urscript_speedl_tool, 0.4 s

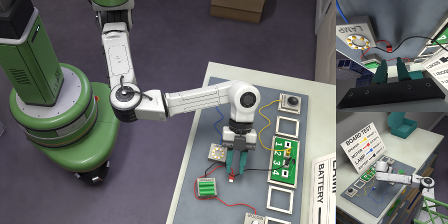R 185 1003 449, -8 77 -63, 99 -1 -13, 28. Camera 1075, -1 84 54, 100 2 0

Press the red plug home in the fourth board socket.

speedl(in_tool([0.003, -0.002, 0.008, 0.00, -0.01, 0.00]), a=5)
rq_move(180)
